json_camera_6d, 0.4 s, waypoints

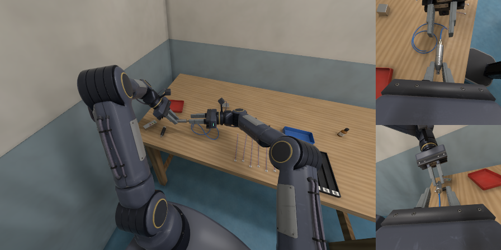R 22 -32 726, -97 1 23, 18 -56 81, 40. L -64 -26 749, 63 59 50, -15 73 -67, 19. Camera 643, 0 -68 -73
{"right": {"position": [0.022, -0.032, 0.726], "rotation": [-0.137, -0.828, -0.544, 0.182, -0.561, 0.808], "gripper": 0.040}, "left": {"position": [-0.064, -0.026, 0.749], "rotation": [0.764, -0.343, -0.546, -0.152, 0.727, -0.669], "gripper": 0.019}}

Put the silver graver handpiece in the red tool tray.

{"right": {"position": [0.062, -0.057, 0.689], "rotation": [-0.340, -0.734, -0.588, 0.173, -0.664, 0.728], "gripper": 0.044}, "left": {"position": [-0.077, -0.053, 0.784], "rotation": [0.789, -0.409, -0.459, -0.017, 0.732, -0.681], "gripper": 0.000}}
